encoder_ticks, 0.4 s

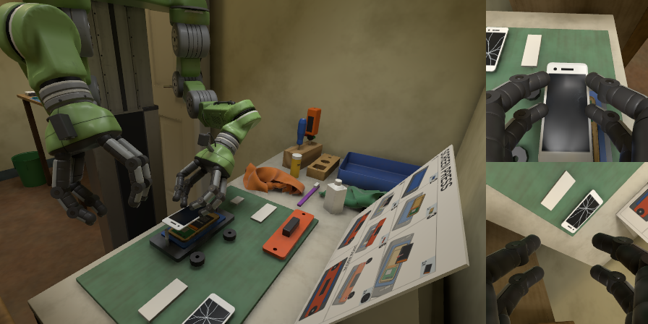R joints 23 -21 85 68 142 137 65, 526 -325 212, 47 5 -88, 59 73 35, 49, tips 18 -33 146, 18 32 147, -18 32 147, -18 -33 147. L joints -22 -21 82 39 72 -92 53, 482 -153 112, 7 -77 -63, -100 -9 -1, 33, tips 18 25 147, 18 -25 146, -18 -27 147, -18 28 147. Torso joints 665. Base. Camera 875 -461 430, -57 71 -40, 77 64 4
2312,1812,3017,2826,3666,3610,2782,49,18,-33,146,18,32,147,-18,32,147,-18,-33,147,1797,1814,2986,2497,2872,1005,2655,33,18,25,147,18,-25,146,-18,-27,147,-18,28,147,665,0,0,2048

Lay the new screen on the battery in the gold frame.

2311,1813,3016,2826,3666,3608,2784,50,18,-33,146,18,33,147,-18,33,147,-18,-33,147,1830,1739,2983,2533,2894,1002,2602,34,18,25,147,18,-25,146,-18,-16,144,-18,16,144,665,0,0,2048
